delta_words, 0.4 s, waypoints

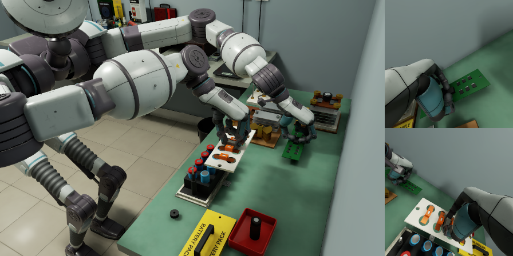R 89 507 708, 1 100 0, 88 -1 -47, 9, tips 21 38 153, 24 79 154, 9 56 79. L 347 645 878, 5 100 -2, -91 6 41, 3, tips 25 -41 133, 28 -72 135, 9 -56 79. Base. Camera 674, -3 54 84, 100 5 0

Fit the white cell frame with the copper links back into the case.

R left 24 away 1 tipaway 0 close 9t501511497i501490497m500499501 L up 1 tipaway 0 close 3t501494498i501508496m500501501 B500500500
